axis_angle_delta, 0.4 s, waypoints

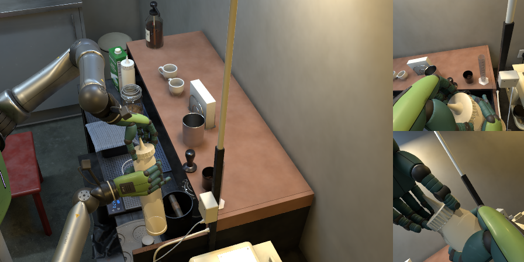R 568 119 1232, 40 90 -15, 87 -32 37, 16, tips 16 26 121, 21 62 122, 6 51 123, -12 52 117, -29 94 107. L 543 101 1298, 20 -26 -95, -63 -78 8, 54, tips 18 -11 125, 17 -81 125, 1 -79 126, -13 -71 121, -27 -73 109. Camera 756 -840 2243, -5 74 -67, 99 10 3

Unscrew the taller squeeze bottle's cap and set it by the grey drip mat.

right position: -0.1 0.1 -0.2; rotation: -0.19 -0.88 -0.43 0.7; gripper: 0.0; thumb: 0.3 4.4 -1.9; index: 0.0 -1.4 -0.4; middle: 0.0 -1.2 -0.7; ring: 0.1 -0.5 -0.3; little: 0.1 0.0 0.0
left position: -0.8 1.4 2.3; rotation: 0.16 -0.93 0.33 0.1; gripper: 3.9; thumb: 0.3 -6.0 -2.7; index: 0.3 3.8 -1.2; middle: 0.3 2.2 -0.7; ring: 0.0 0.2 0.0; little: 0.0 0.0 0.0
